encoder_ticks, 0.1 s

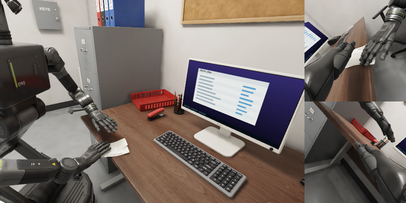R joints 53 44 -96 85 -19 23 65, 404 -76 674, 10 43 -90, 18 88 44, 30, tips 56 104 75, 27 144 96, 4 154 101, -17 145 97, -40 122 86. L joints 10 30 -43 121 6 -49 24, 399 42 764, 30 -19 -93, -78 51 -36, 30, tips 55 -104 74, 26 -143 97, 4 -154 102, -17 -145 97, -40 -122 86. Torso joints 267. Camera 749 -667 1285, -10 91 -39, 99 12 2
2653,2548,958,3015,1835,2310,2782,30,56,104,75,27,144,96,4,154,101,-17,145,97,-40,122,86,2158,2384,1564,3427,2112,1494,2321,30,55,-104,74,26,-143,97,4,-154,102,-17,-145,97,-40,-122,86,267

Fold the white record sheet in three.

2684,2550,920,3028,1822,2289,2815,27,56,104,75,27,142,98,5,149,107,-17,140,101,-39,121,88,2159,2384,1564,3427,2113,1494,2321,29,55,-104,74,26,-143,96,4,-154,102,-17,-145,97,-40,-122,86,266
